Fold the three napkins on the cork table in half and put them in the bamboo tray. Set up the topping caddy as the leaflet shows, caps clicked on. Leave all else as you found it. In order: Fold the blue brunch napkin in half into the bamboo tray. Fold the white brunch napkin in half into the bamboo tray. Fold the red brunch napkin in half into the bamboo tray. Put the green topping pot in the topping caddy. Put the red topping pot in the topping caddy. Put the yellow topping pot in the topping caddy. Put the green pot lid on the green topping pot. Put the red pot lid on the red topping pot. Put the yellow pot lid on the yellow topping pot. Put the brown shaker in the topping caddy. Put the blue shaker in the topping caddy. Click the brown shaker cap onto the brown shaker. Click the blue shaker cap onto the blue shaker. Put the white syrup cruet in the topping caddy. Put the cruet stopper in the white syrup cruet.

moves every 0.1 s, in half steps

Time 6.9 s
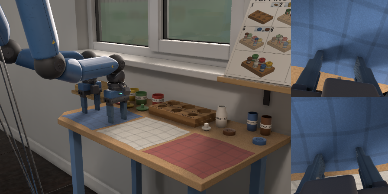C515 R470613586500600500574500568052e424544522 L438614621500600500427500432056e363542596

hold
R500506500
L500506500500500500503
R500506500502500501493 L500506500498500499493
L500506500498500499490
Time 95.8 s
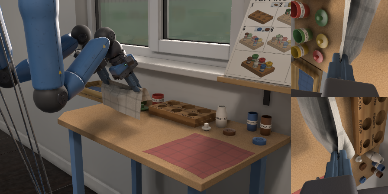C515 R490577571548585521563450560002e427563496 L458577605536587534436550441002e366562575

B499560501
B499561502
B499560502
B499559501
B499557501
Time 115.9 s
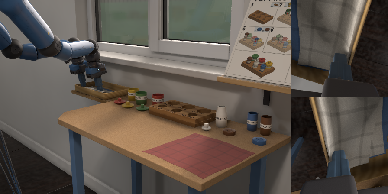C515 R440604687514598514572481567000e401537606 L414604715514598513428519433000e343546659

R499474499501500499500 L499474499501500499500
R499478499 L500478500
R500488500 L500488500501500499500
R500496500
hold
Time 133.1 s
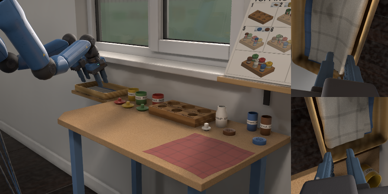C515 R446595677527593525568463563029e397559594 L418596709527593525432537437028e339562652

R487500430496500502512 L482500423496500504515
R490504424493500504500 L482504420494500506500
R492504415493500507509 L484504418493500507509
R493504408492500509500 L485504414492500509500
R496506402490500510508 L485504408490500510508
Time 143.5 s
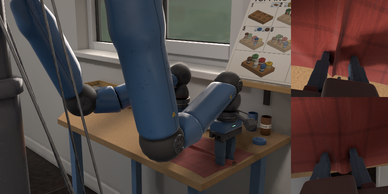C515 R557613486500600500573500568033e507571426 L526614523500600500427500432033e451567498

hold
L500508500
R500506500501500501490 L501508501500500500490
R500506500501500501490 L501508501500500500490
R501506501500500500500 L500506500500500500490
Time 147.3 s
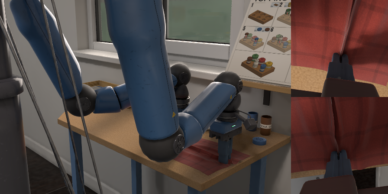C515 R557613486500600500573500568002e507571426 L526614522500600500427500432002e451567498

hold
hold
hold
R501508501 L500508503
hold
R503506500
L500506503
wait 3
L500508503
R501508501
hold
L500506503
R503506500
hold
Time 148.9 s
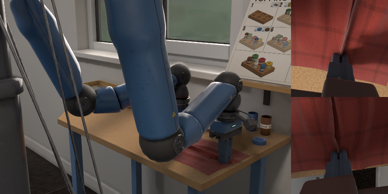C515 R557613486500600500573500568002e507571426 L526614522500600500427501432002e451567498

L500508503
hold
L500506503
R501508501
hold
L500508503
R503506500
hold
L500506503
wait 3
R503506500500500500497 L500506503499500501504
hold
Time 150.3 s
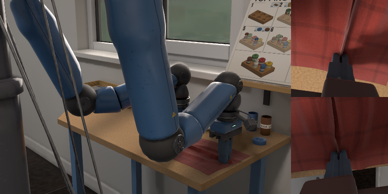C515 R557613486500600500573500568002e507571426 L526614522500600500427500432002e451567498

R503504500 L500502503
R503500500500500500504 L500498503
R503492500 L500490503501500501500
R503482500501500499500 L499482501503500500500
R503472500503500497500 L499472499503500497500
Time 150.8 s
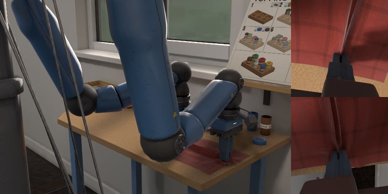C515 R557611487500600501573499569002e507571426 L526611523501600501427501432002e452567498

R501468499504500496500 L499468499504500496500
R501466501504502493500 L499466501507500496500
R501464501504502493500 L499464501507498496500
R503460500508500491500 L497460500508498491500
R504456501512500487500 L500456500512500487500
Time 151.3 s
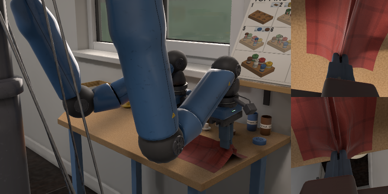C515 R558601487507599508573489568002e506571425 L526600523508599507428511432002e450568497

R504454501515500484500 L500454500515500484500
R504454501516500483500 L500454500516500483500
R504458504515500481500 L502458504518500484500
R504462504515500481500 L503464506517500485500
R504466504515500484500 L504466504515500484500
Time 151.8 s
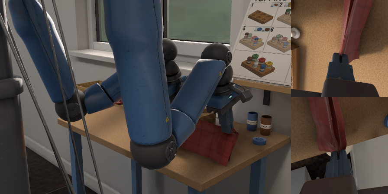C515 R559589488524594523569467564002e502573421 L527589523523595522431532435002e445570494

R504466504515500484500 L503466503515500484500
R506468503515500484500 L502468504515500484500
R506468503515500484500 L504468504515500484500
R504472504514500485500 L504472504514500485500
R506474505512500484500 L504474504514500485500
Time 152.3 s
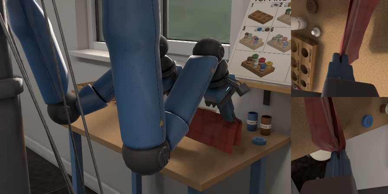C515 R560581489536587534564451559002e498573416 L528581524536587533436549440002e440571491

R506480503509502487500 L503480503512500490500
R503488503508500491500 L500488503510500493500
R501494501 L500494503504500496500
hold
hold
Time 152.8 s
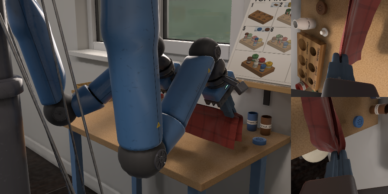C515 R560578490541582539560443556002e496574413 L528578525541582539440557444002e437572490

hold
hold
hold
hold
hold
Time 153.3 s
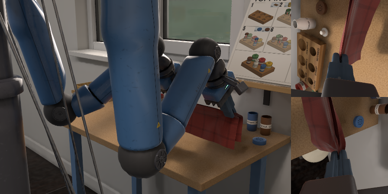C515 R560578490541582539560443556002e496574413 L528578525541582539440557444002e437572490

hold
hold
hold
hold
hold
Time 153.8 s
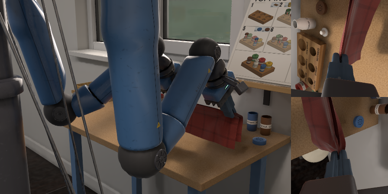C515 R560578490541582539560443556002e496574413 L528578525541582539440557444002e438572490

hold
hold
hold
hold
B500503500
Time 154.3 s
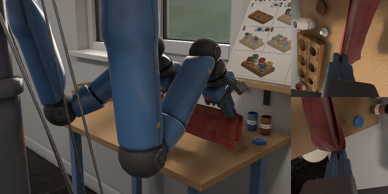C515 R560578490541582539560443556002e496574413 L528578525541582539440557444002e437572490

B501507500
B501513500
L497500503 B501519500
B501524500
B502529500
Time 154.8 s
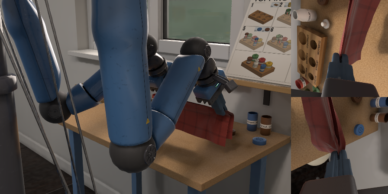C515 R554578497541582539560443556002e491574420 L522578532541582539440557444002e432572496

B503533500
B503538499
B503542499
B503547500
B503550500
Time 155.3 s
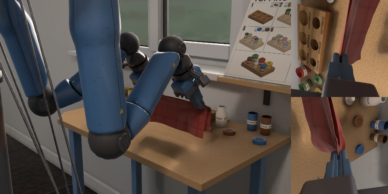C515 R540578515541582539560443556002e477574437 L508578550541582539440557444002e418572514

R499498501 B504554499
B504557499
B504560500
B504562500
B505564499
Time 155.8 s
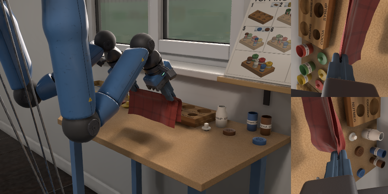C515 R519578541541582539560443556002e457574462 L487578576541582539439557444002e398572539

B505566499
B505567500
B505567500
B505568499
B504568499
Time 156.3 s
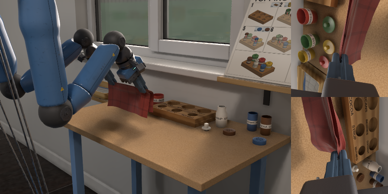C515 R495578570542582539560443556002e433574492 L463578605542582539439557444002e375572569

B504567499
B505566500
B505565500
B504563499
B504561499
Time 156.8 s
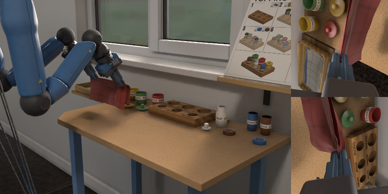C515 R472578599542582539560443556002e410574520 L440578634542582538439557444002e351572597

B504558500
B504554500
B504551499
B503548499
B503544500
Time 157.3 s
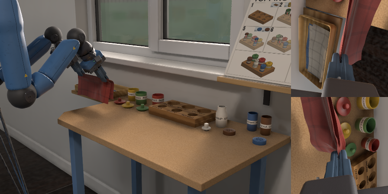C515 R454578621542582539560443556002e391574544 L422578656542582538439557444002e333572621

B503539500
B503535500
B502530500
B501525500
B501519499
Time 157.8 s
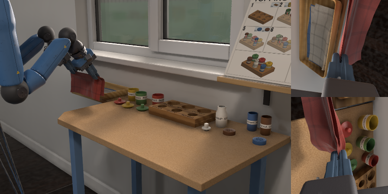C515 R443578635542582539560443556002e379574558 L411578670542582538439557444002e321572635

B501514500
B501509500
hold
hold
hold
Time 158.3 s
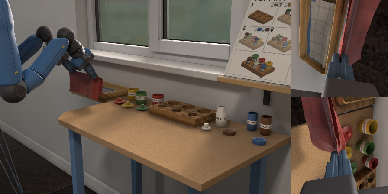C515 R442578637542582539560443556002e377574561 L410578672542582538439557445002e319572639

hold
hold
hold
hold
hold
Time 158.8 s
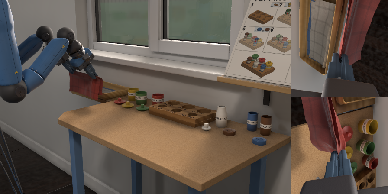C515 R442578637542582539560443556002e377574561 L410578672542582538439557445002e319572639

hold
hold
R491496516 L489496515
R480494533501500499500 L479494532501500499500
R473490554504500496500 L471492552504498496500
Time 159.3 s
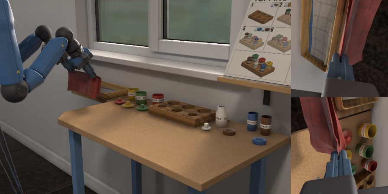C515 R439577642542582539560442555002e377574563 L407577677542582539440558445002e317572639

R470488568505498494500 L469490566505498494500
R475490572505498494500 L475490572507498493500
R483492571507500493500 L480492572508498491500
R492494568508500491500 L489494568508498491500
R499494567509498490500 L497494565511498491500
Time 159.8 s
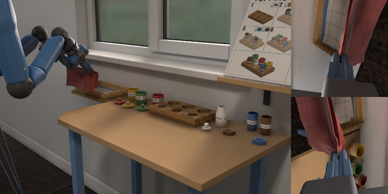C515 R434575662548576544555435552002e380572572 L402575696548576545445565448002e312573641

R508494565511500488500 L505494562511500491500
R517496562512500490500 L514496562511500488500
R525498564515500487500 L525498564514500485500
R535500568515500484500 L534500566515500484500
R541502562515500484500 L541502562515500484500
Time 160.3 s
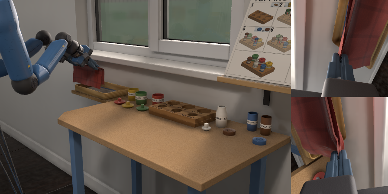C515 R439574678556565552547424544002e382570580 L407574713556565552453576455002e314573644

R545504555514500485500 L542504555514500485500
R544508543512500487500 L541506544512498487500
R543508536511500488500 L540508537511498491500
R540510534509500490500 L538510532510500493500
R537510531508500491500 L535512532508500491500
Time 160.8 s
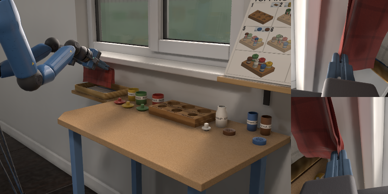C515 R451577692563551559537414535002e385568586 L419577726562552559462586465002e319571649

R534512528505500494500 L532512530507500493500
R532512527503500497500 L529512527504500496500
R529510524503500497500 L527508524
R528508523 L525508523501500499500
R525508520 L524508522
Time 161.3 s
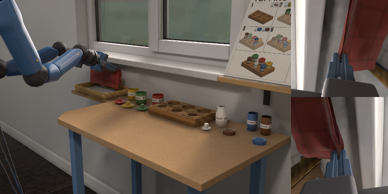C515 R460580699564548560534412533002e389565592 L427580734564548560465588467002e325569653

R523508519501500499500 L522508520501500499500
R521508519 L521508519
R519506518 L518506519
R515504511 L513504515
R510502507 L509502508
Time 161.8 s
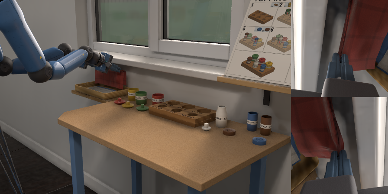C515 R464582704564547560534412533002e392562596 L432582738564547560466588468002e330566657

hold
hold
hold
hold
R500500500 L500500500
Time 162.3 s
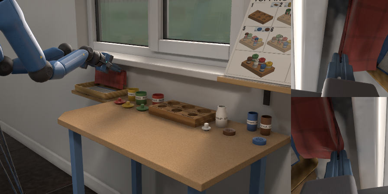C515 R465582704564547561534412533002e393562597 L432582739564547560466588468002e330566657

hold
hold
hold
hold
hold
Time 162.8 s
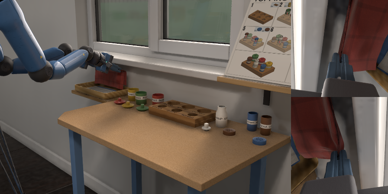C515 R465582704564547560534412533002e393562597 L433582739564547560466588468002e330566657

hold
hold
hold
L500500500
R503504500 L501506501
R504512501500500503500 L503510503499500501500
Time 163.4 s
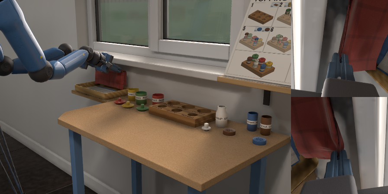C515 R465582704564547560534412533002e393562597 L433583739564547560466588467002e331566657

R504518501497500506500 L503516503497500503500
R501520499495502506500 L501522499496500504500
R493522493495502506500 L493522493495500506500
R485520486495500506500 L487520488493500507500
R484520485495500506500 L484520485493500507500
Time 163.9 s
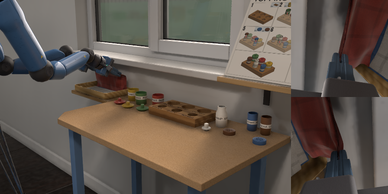C515 R464588703562553558539415536002e393562597 L432588738562553558461585464002e331566657

R485518486495500506500 L484518485495500506500
R485520486495500506500 L485518486495500506500
R485520484493500505500 L485518486495500506500
R487518485493500505500 L485518486496500504500
R485518486495500506500 L485518486496500504500
